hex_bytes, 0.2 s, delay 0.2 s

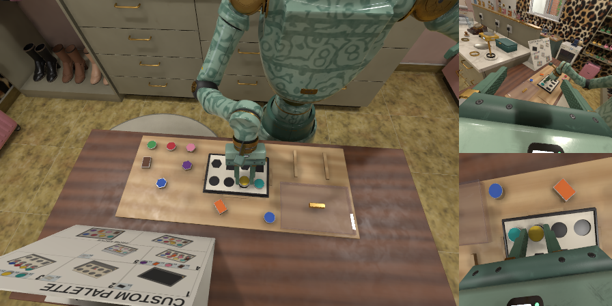R 33 639 277, 0 90 -43, -100 0 0, 32. L 461 288 341, -86 22 -47, -48 2 88, 110. Base. Camera 1484, -2 86 50, 100 2 0

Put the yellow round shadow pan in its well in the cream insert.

7EB7FD836800800800FFE800800800800800800000800800800
